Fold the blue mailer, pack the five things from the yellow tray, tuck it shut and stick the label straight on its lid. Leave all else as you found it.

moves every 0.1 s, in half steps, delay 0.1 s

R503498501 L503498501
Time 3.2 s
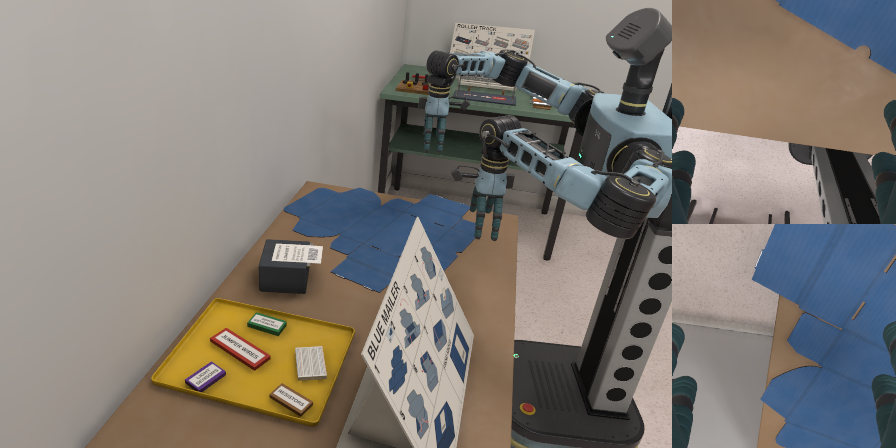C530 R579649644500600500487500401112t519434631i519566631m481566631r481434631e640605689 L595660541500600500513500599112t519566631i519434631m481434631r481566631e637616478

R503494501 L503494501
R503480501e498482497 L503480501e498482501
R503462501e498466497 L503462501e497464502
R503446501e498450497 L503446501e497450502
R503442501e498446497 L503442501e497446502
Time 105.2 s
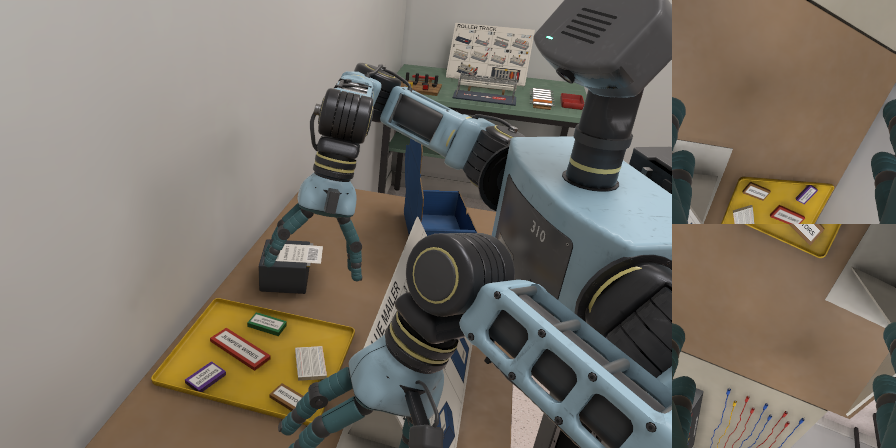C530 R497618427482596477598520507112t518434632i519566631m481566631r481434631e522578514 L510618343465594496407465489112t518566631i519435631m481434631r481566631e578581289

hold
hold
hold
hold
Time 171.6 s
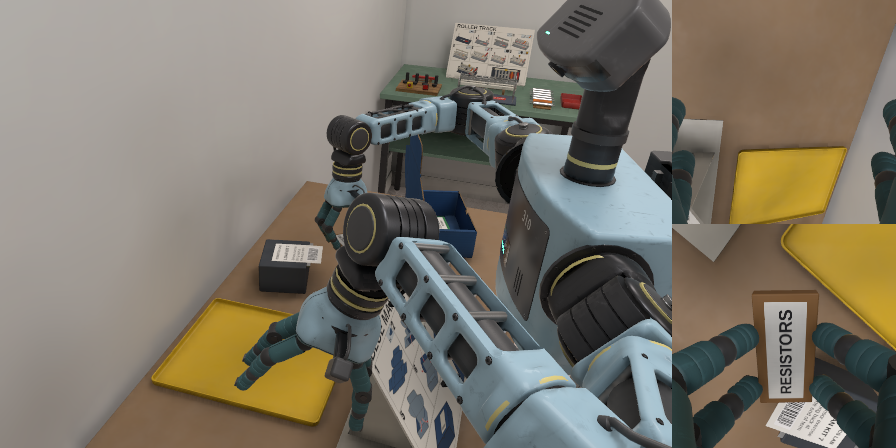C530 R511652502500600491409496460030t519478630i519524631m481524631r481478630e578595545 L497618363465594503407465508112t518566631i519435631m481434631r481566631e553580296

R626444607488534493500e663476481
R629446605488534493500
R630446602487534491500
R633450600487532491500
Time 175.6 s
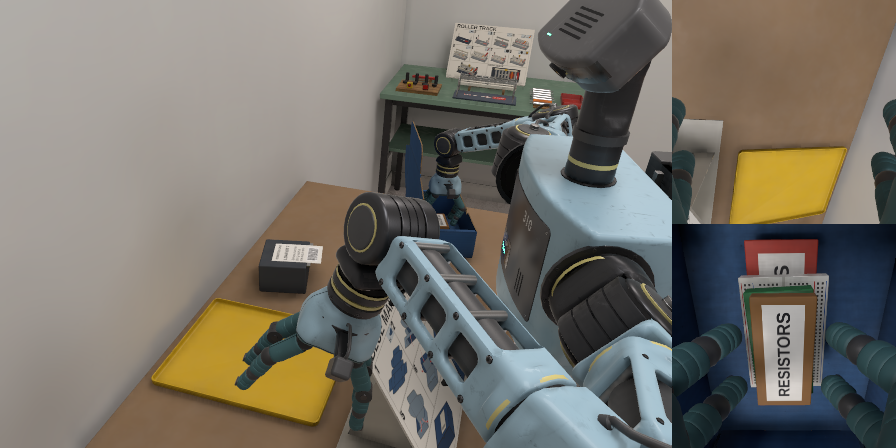C530 R581685590500600500400500499048t519468630i519532631m481532631r481468631e623600535 L497618363465594503407465508112t518566631i519435631m481434631r481566631e552581296

R513416501
R525384503e535474477
R544364510e541470471
R559366514e534476476
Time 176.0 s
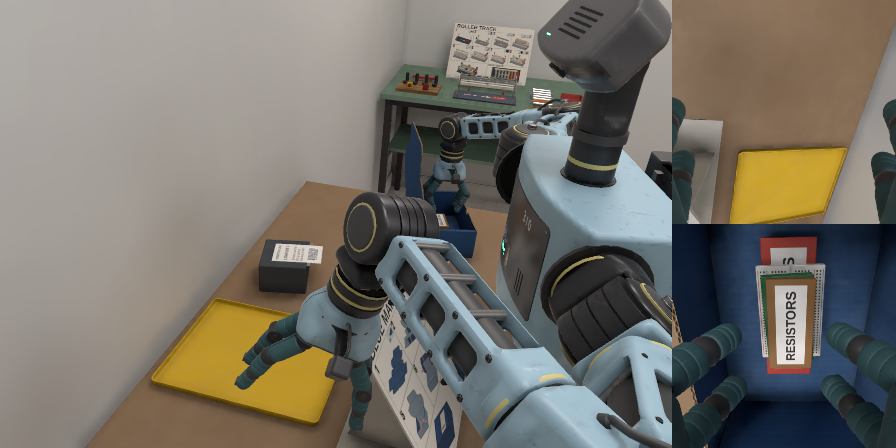C530 R583672591500600500400500499048t519468630i519532631m481532631r481468631e627597533 L497618363465594503407465508112t518566631i519435631m481434631r481566631e552581296

R551402513e524480482
hold
R514478503
hold
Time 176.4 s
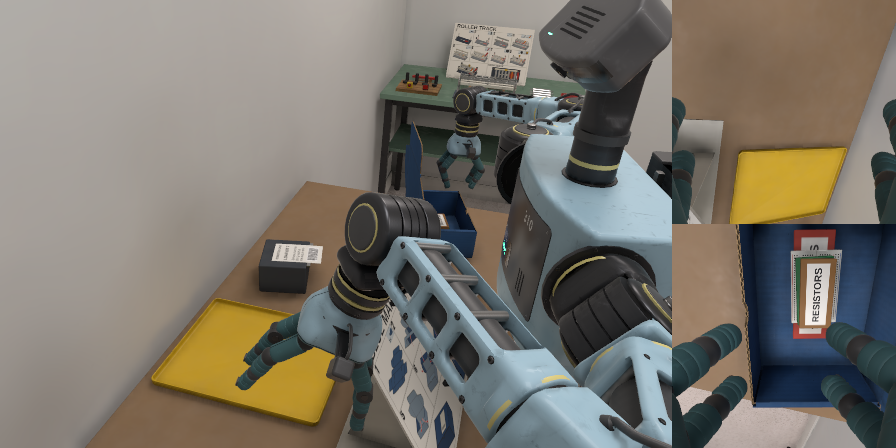C530 R590658593500600500400500499048t519468630i519532631m481532631r481468631e631593529 L497618363465594503407465508112t518566631i519435631m481434631r481566631e552581296

hold
hold
B499499500
B495494500
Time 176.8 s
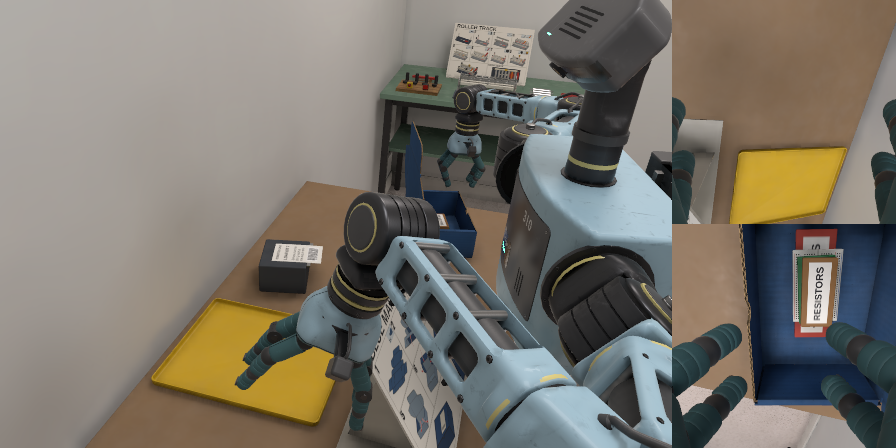C530 R590657593500600500400500499048t519468630i519532631m481532631r481468631e631593529 L497618363465594503407465508112t518566631i519435631m481434631r481566631e552581296

B489487501
B482480502
B477474503
B472467503
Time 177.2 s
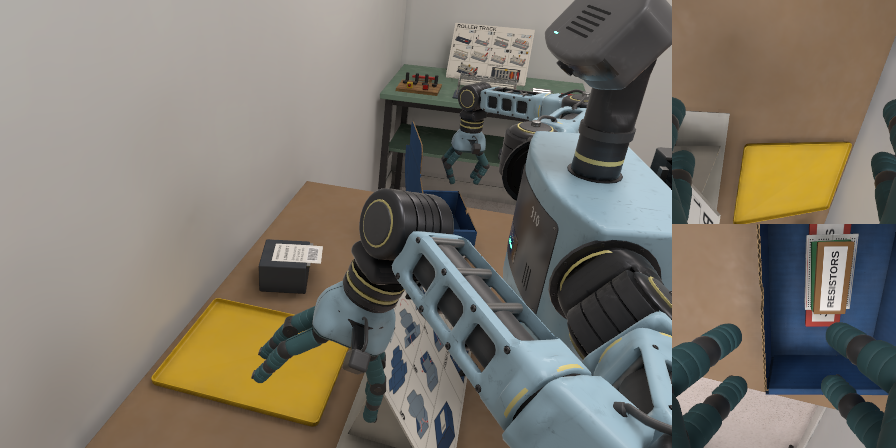C530 R595657598500600500400500498048t519468630i519532631m481532631r481468631e636593533 L503618368465594503407465508112t518566631i519435631m481434631r481566631e557581300

B467462503
B463457503
B459453504
B457450505
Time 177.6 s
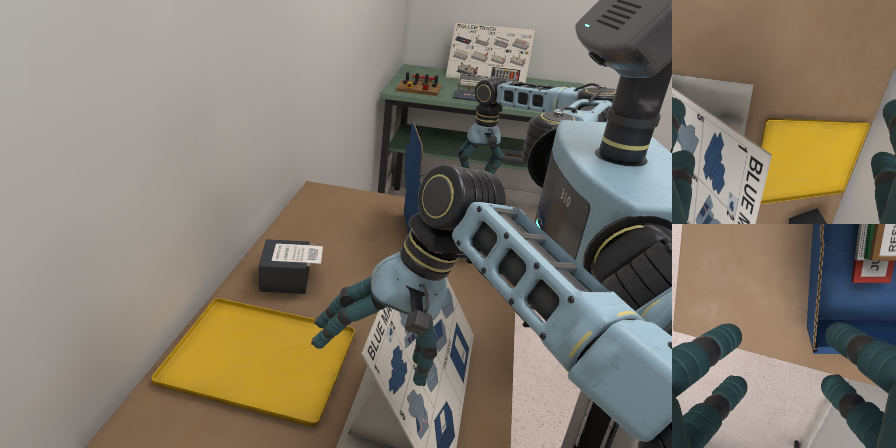C530 R609657614500600500400500498048t519468630i519532631m481532631r481468631e649593548 L519618383465594502407465507112t518566631i519435631m481434631r481566631e573581314

B455448505
R502500499 B453447505
B452446505
B453446505
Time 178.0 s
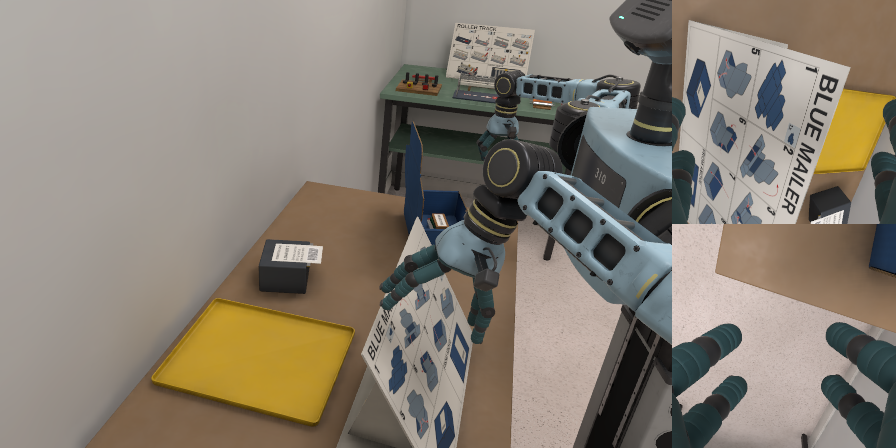C530 R625657632500600500400500496048t519468630i519532631m481532631r481468631e668593569 L538618400465594502406465506112t518566631i519435631m481434631r481566631e595581334

B455447504
B457450504
B459453504
B462457504
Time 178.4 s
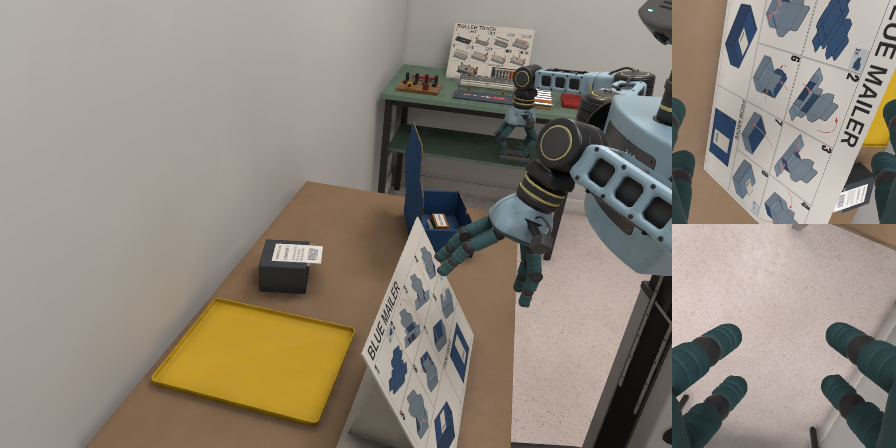C530 R644658653500600500400500495048t519468630i519532631m481532631r481468631e687593591 L560617420465594501406465505112t518566631i519435631m481434631r481566631e618581354

B466461503
B471466503
B476472503
B482479502
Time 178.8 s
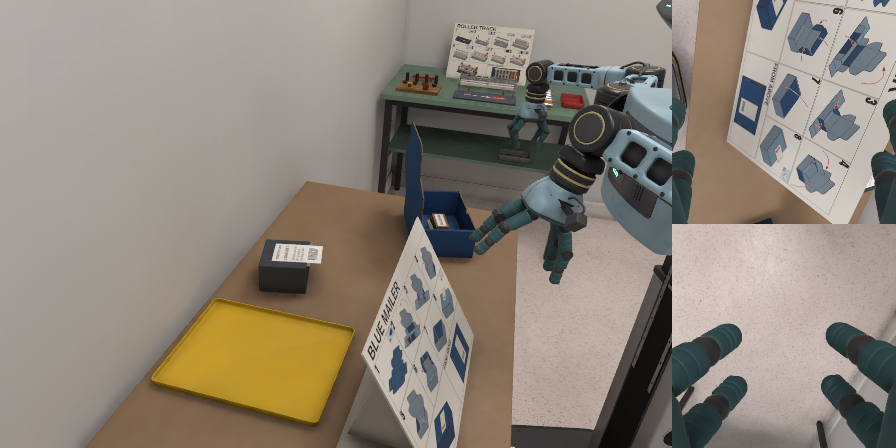C530 R659657670500600500400500494048t519468630i519532631m481532631r481468631e702593607 L578617436465594501406465504112t518566631i519435631m481434631r481566631e635581370

B488486501
B494493501
B497496500
B498492500
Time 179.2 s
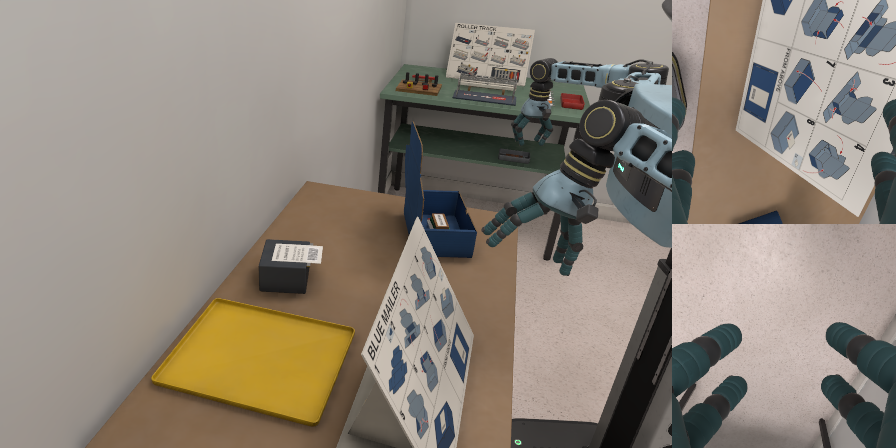C530 R663657675500600500400500493048t519468630i519532631m481532631r481468631e707593613 L583617441465594501406465503112t518566631i519435631m481434631r481566631e641581376

B496484501
B493475502
B490467503
B488459503
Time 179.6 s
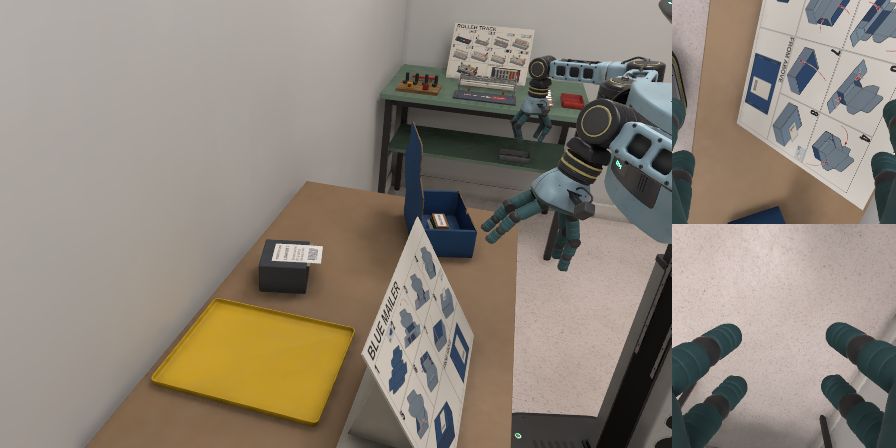C530 R664657682500600500400500493048t519468630i519532631m481532631r481468631e709593620 L584618447465594501406465503112t518566631i519435631m481434631r481566631e643581382

B486453503
B485448504
B484443504
B483439504
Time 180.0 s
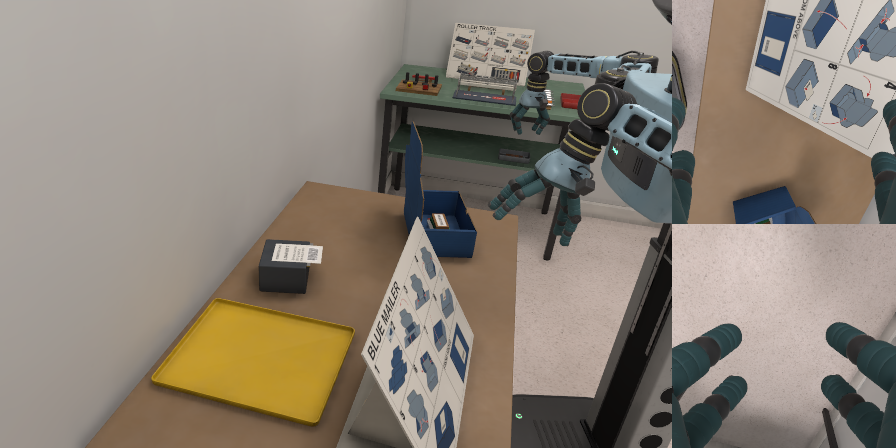C530 R669657703500600500400500492048t519468630i519532631m481532631r481468631e714593639 L592618467465594500406465502112t518566631i519435631m481434631r481566631e651581401

B482437505
B482436505
B482436505
B482438504
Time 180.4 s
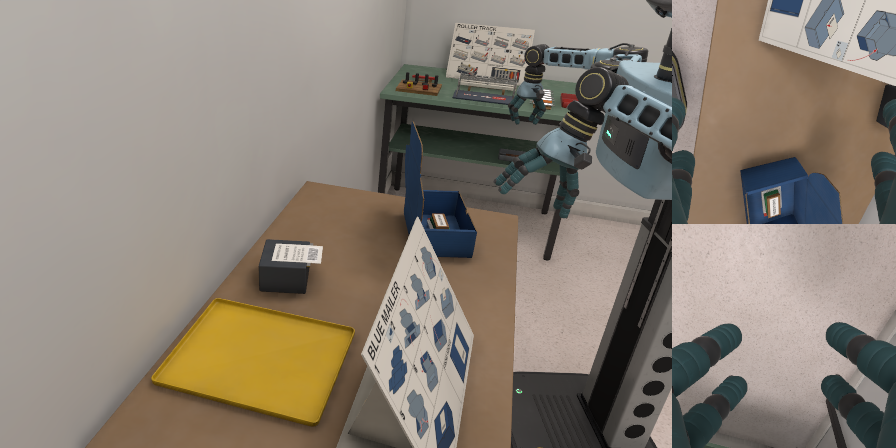C530 R675657730500600500400500491048t519468630i519532631m481532631r481468631e720593666 L601617493465594500406465501112t518566631i519435631m481434631r481566631e660581427

B482440504
B483443504
B485448504
B487454503
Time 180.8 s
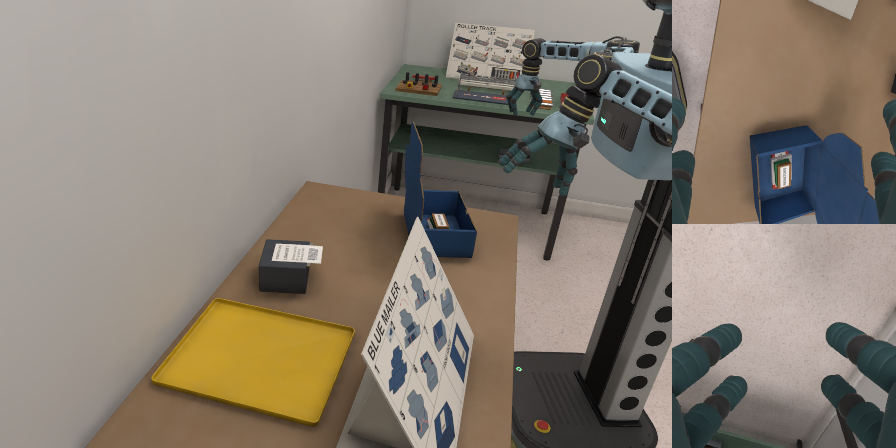C530 R680657754500600500401500489048t519468630i519532631m481532631r481468631e727593692 L609617517465594499406465500112t518566631i519435631m481434631r481566631e670581452

B489460503
B490467503
B492475502
B495483501
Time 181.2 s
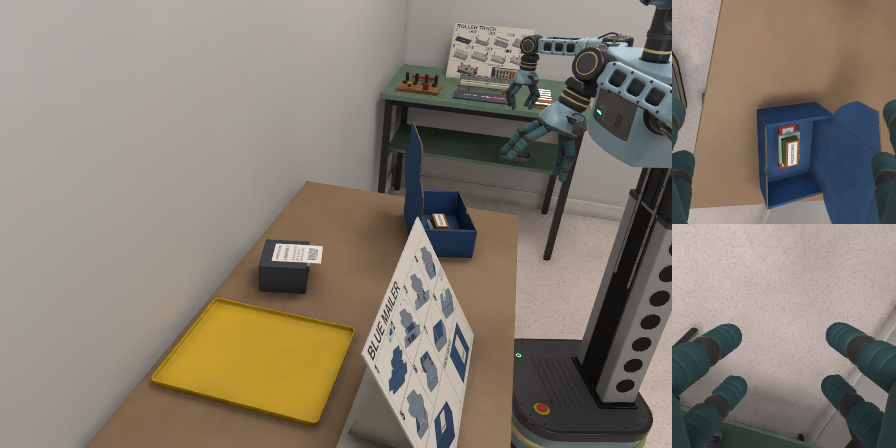C530 R683658770500600500401500489048t519468630i519532631m481532631r481468631e730593709 L614617532465594499406465499112t518566631i519435631m481434631r481566631e676581469

B498492500
hold
hold
hold
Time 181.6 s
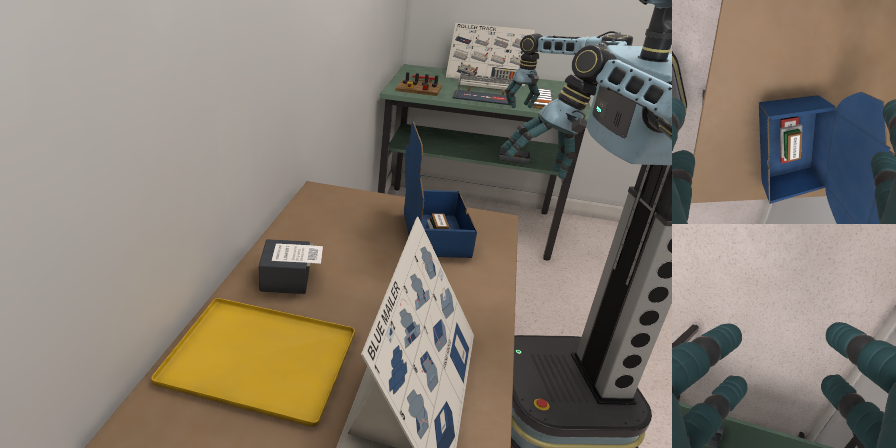C530 R684657773500600500401500489048t519468630i519532631m481532631r481468631e732593714 L615618535465594499406465499112t518566631i519435631m481434631r481566631e677581474

hold
hold
hold
hold
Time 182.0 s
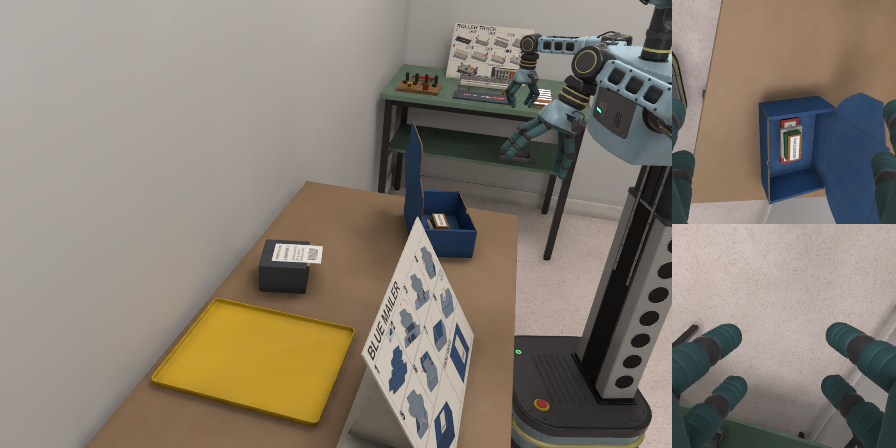C530 R684657773500600500401500488048t519468630i519532631m481532631r481468631e731593714 L615617535465594499406465499112t518566631i519435631m481434631r481566631e677581474

hold
R501500497 L501502497
R502510499e500512500 L502512499e500512500
R502528499e500530500 L502528499e500530500
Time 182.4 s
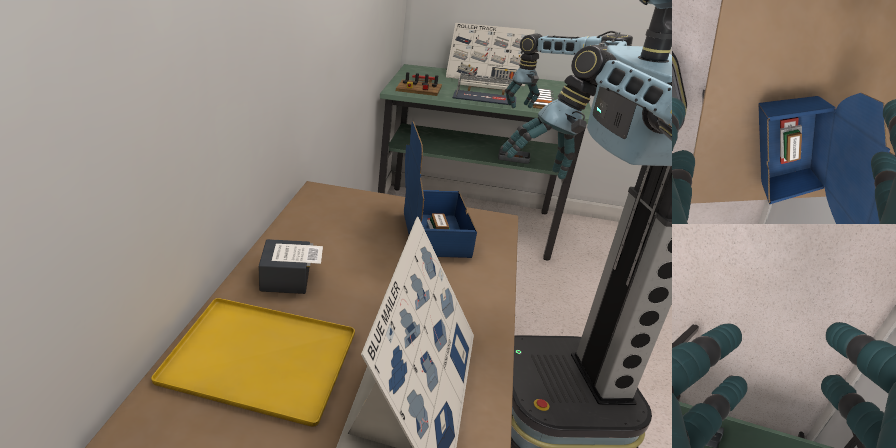C530 R684657773500600500401500488048t519468630i519532631m481532631r481468631e731593714 L615618535465594499406465499112t518566631i519435631m481434631r481566631e677581474

R502548499e500548500 L502548499e500548500
R501562497e500558500 L501564497e502558499
R501566497e498560501 L501568497e502560499
R501562497e498558501 L502564499e502560499
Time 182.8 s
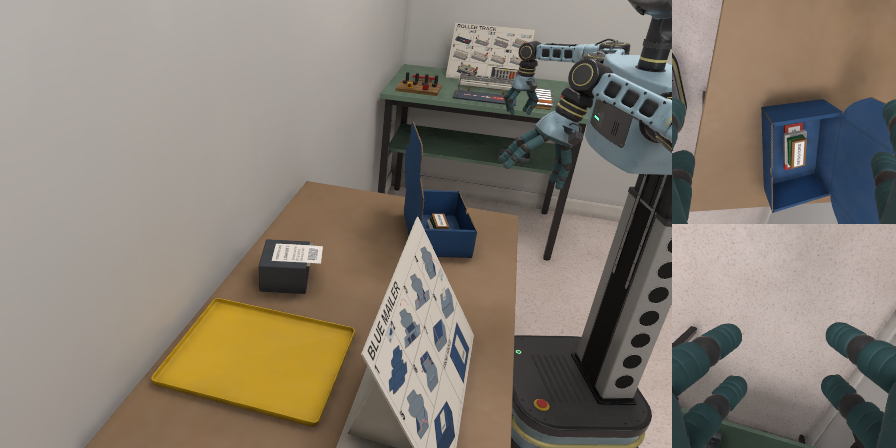C530 R684665773500600500401500488048t519468630i519532631m481532631r481468631e731599714 L615625535465594499406465499112t518566631i519435631m481434631r481566631e677587474

R502558499e500558500 L502560499e500560500
R502550499e500558500 L502550499e498558501
R502534499e500546500 L501536497e498544501
L501518497
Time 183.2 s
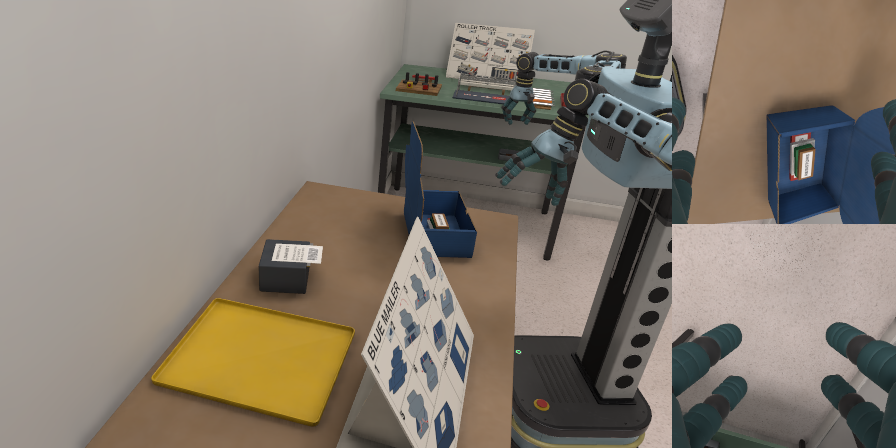C530 R684675773500600500401500488048t519468630i519532631m481532631r481468631e731609714 L615635535465594499406465499112t518566631i519435631m481434631r481566631e677596474

hold
hold
hold
R477484457503474501500i500499500m500499500r500501500 L499500503t500493500i500507500m500508500r500493500
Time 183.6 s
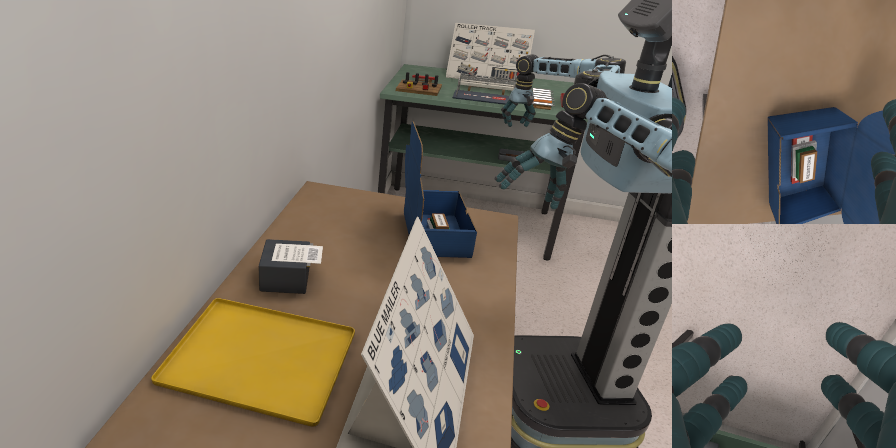C530 R684676773500600500401500488048t519468630i519532631m481532631r481468631e731612714 L615636535465594499406465499112t518566631i519435631m481434631r481566631e677599474

R453468416504448500500t500504500i500493499m500493499r500507499 L496500505501500497500t500488500i500512500m500512500r500488500
R434452383507428500500t500503500i500497500m500497500r500503500 L493502507500500496500
R429448367507420500500t500506500i500492499m500492499r500508499 L491502508501500494500t500490499i500510499m500510499r500490499
R424448363506418501500t500500501i500500501m500500501r500500501e518490484 L491502508t500490499i500510499m500510499r500490499
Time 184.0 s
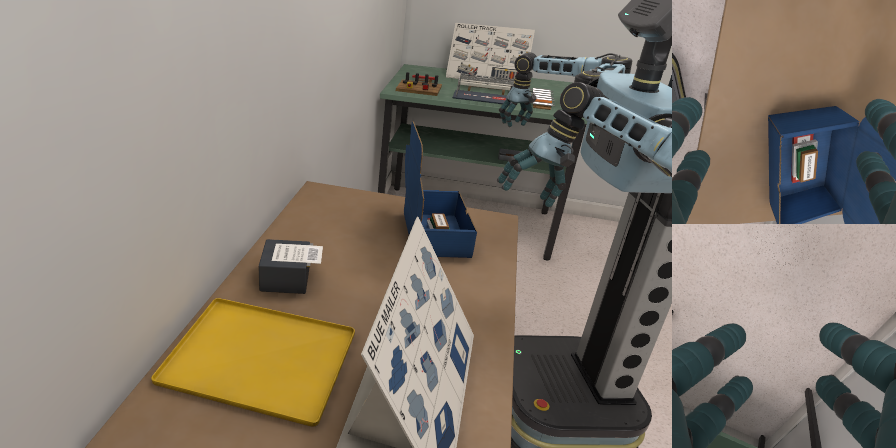C530 R677671761500600503407501463041t519471631i519528631m481528631r481472630e735610711 L614636536467594499406467499093t518554632i519445632m481445632r481555632e676598474

R422450364506416501500i500501501m500501501r500499501e507498493 L492500510500502496500t500489500i500511500m500511500r500489500e484488508
R416454369504416500500r500497501e491504508 L493500512500502496500t500488500i500512500m500512500r500488500
R411456372504414500500i500502500m500502500 L492498510t500488500i500512500m500512500r500488500
R403464375504414500500 L492502510501500494500t500488500i500512500m500512500r500488500
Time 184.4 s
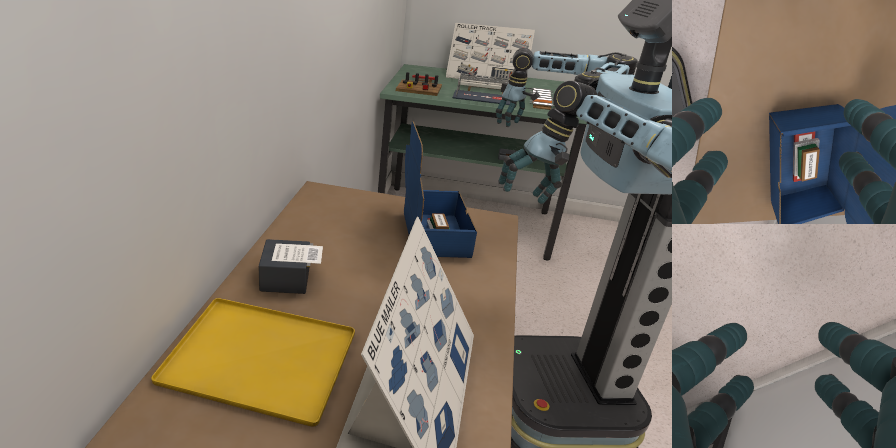C530 R665664743498600507429503430041t519471631i519528631m481528631r481472631e737609710 L613636537469595499405469499070t519542631i519456631m481455631r481544631e673597476

R396466379506416501500 L492502510t500495500i500511500m500512500r500488500
R394468380506416501500 L492502510501500494500t500495500i500505500m500505500r500495500
R393470381506416501500 L493500512t500496500i500505500m500505500r500495500
R391470382506416501500 L492500510500500496500t500496499i500504499m500504499r500496499
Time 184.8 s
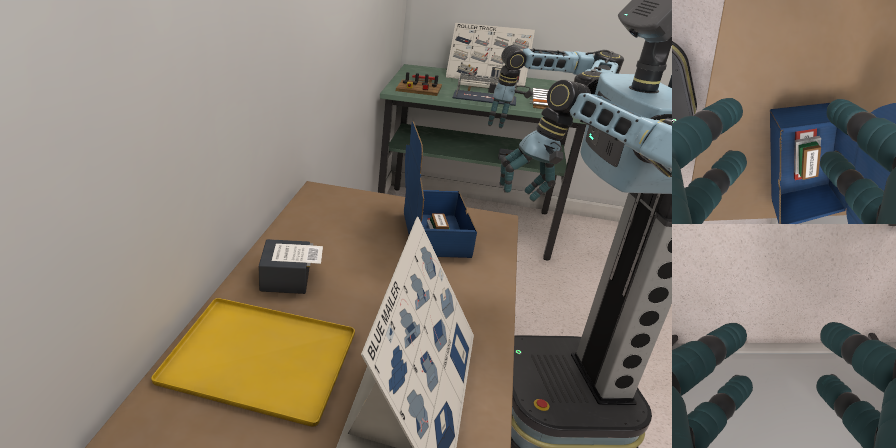C530 R647658721494599509473507404042t519471631i519529631m481529631r481471631e728608716 L611637539472596499404472499047t519532631i519468631m481468631r481532631e670595477

R391470382506416501500 L492500510500500496500t500494499i500510498m500510498r500490498
R391470382506416501500 L492500510t500498500i500503500m500503500r500497500
R391470382506416501500 L492500510502502496500t500501501i500499501m500499501r500501501
R393470381506414501500 L493500512502502496500
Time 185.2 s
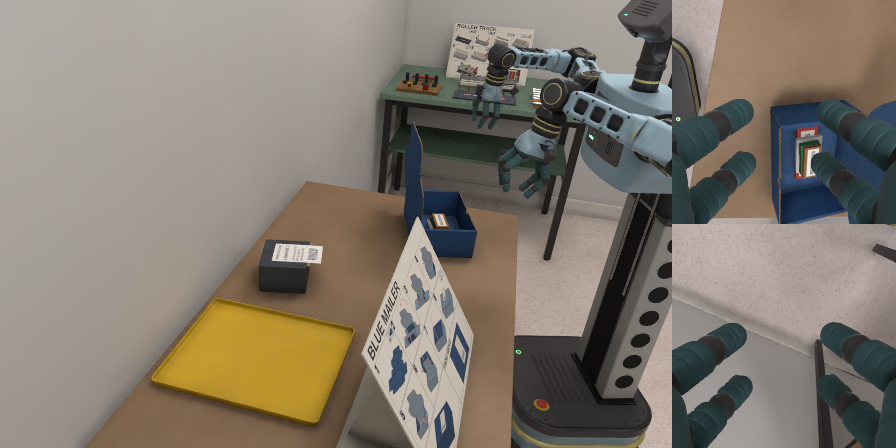C530 R629653703490599509518511402042t519471631i519529631m481529631r481471631e709608724 L610637541474597499403474499036t519527631i519474630m481474630r481526630e667593479

R398470378506414501500 L495500510501502494500t500502500
R408468371506414501500 L493500512m500499500
R424466363507414503500 L492500510500500496500
R447466354507414503500e365496463 L492500510e485494510
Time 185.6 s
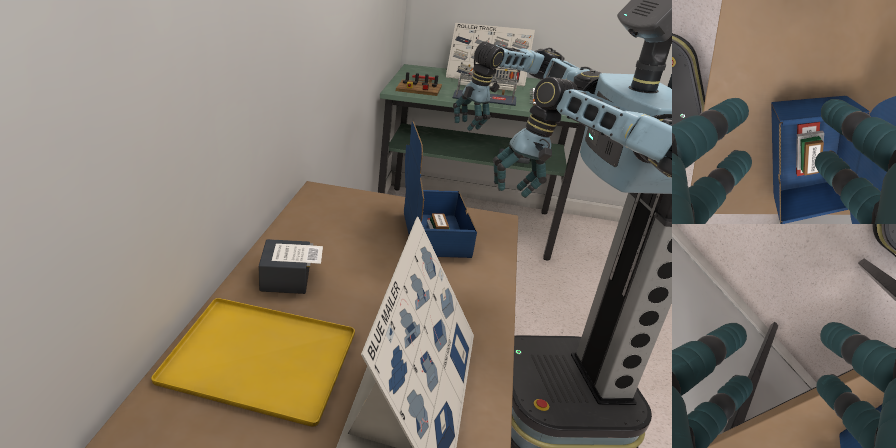C530 R613648684487599507561514422042t519471631i519529631m481529631r481471631e683610725 L608637543477597500403477500041t519529631i519472631m481471631r481529631e665592480

R468464347507414503500 L494500509500500496500
R483462344507416503500 L495500510
R492462343506416501500 L495500510501500494500
R496464341506416501500 L493500512
